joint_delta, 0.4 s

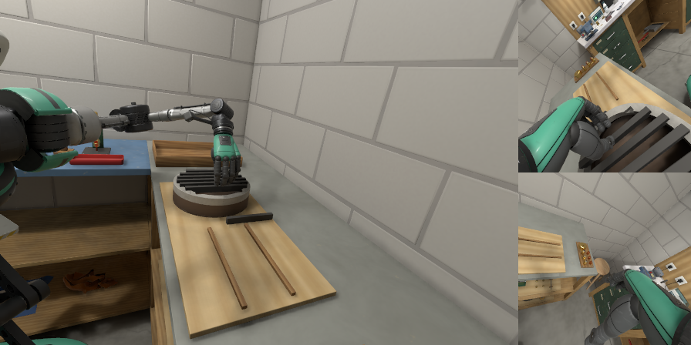R joints 153 40 -84 106 103 -101 67, 422 -87 1193, 0 0 -100, 100 0 0, 96, tips 15 -12 123, 21 106 124, 4 106 125, -13 107 122, -28 104 102. L joints 108 93 -79 97 120 -79 -49, 465 425 954, 2 -1 -100, -59 81 -1, 15, tips 15 -30 124, 21 -61 126, 4 -60 125, -12 -59 122, -28 -57 109. Torso joints 151. Camera 749 -211 1239, -23 91 -33, 94 30 15

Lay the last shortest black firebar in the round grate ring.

R497502498504499503501500 L521388482395472503528506t500501500i500496500m500495500r500493500l499491500 T502
